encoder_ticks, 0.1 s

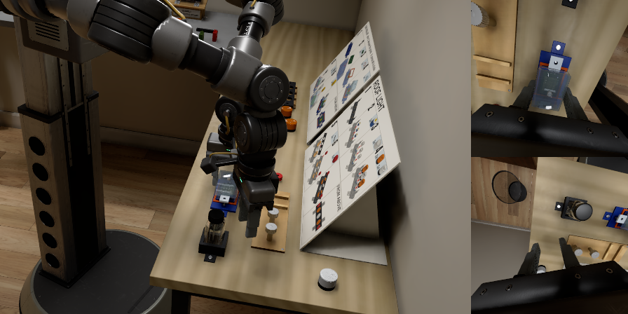R joints 99 24 -125 73 -61 17 -81, 619 -282 127, 0 0 -100, -67 75 0, 38. L joints 86 -16 -118 71 -63 5 -73, 477 -74 43, 1 1 -100, -95 -31 -1, 53. Torso joints 835. Base. Camera 886 -1008 773, -33 77 -54, 89 44 9
3173,2318,622,2881,1351,2237,1132,38,3027,1868,703,2854,1327,2100,1218,53,835,0,0,2048

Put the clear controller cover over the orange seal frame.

3173,2318,622,2882,1351,2236,1132,38,3020,1865,699,2846,1331,2098,1214,48,835,0,0,2048
